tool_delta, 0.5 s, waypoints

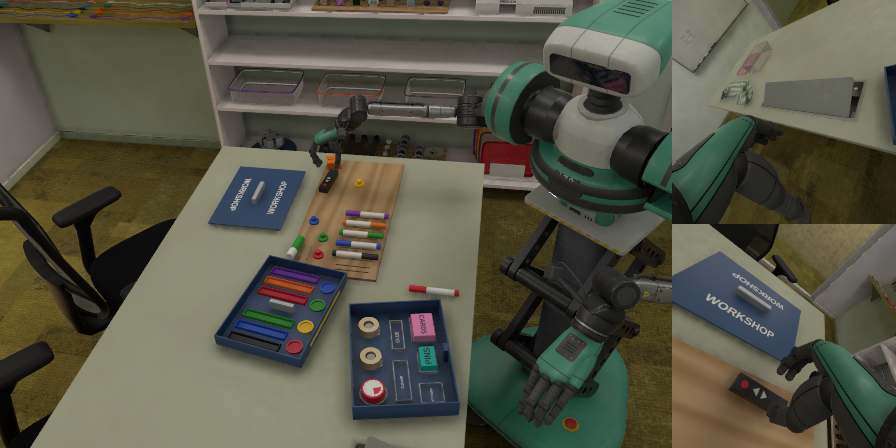R -94 1111 1669, 0 100 0, -94 0 34, 40, tips 15 19 125, 24 74 125, 6 74 125, -10 40 66, -21 39 60. L 307 951 685, -1 100 0, 79 1 62, 96, tips 15 12 123, 21 -106 124, 4 -106 125, -13 -107 122, -28 -104 102. Base. Camera 1196, -4 63 78, 100 6 0

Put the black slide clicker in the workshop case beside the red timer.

R503501537500500500499t500502500i500499500m500499500r500500499l500500500 L500500500499500500500 B500500500
